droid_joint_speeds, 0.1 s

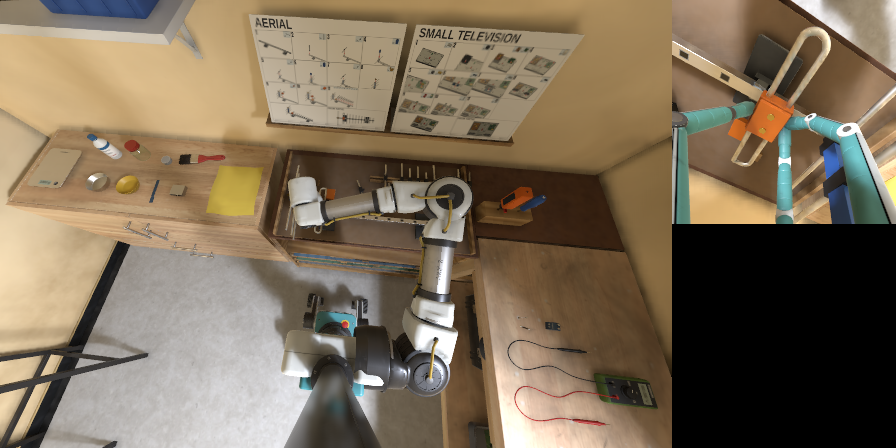R joints 119 9 -103 114 90 -77 15, 537 127 98, 27 0 -96, 0 100 0, 23, tips 0 -44 198, 4 3 199, -3 3 199. Torso joints 239. Base. Camera 160 3 936, 36 4 -93, 10 -99 0

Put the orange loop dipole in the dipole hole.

[0.10, -0.02, -0.16, 0.09, -0.06, 0.15, 0.16, 0.75, 0.000, 0.000, 0.000, 0.000, 0.000, 0.000, 0.000, 0.000, 0.000, -0.026, 0.000, 0.000, 0.00]
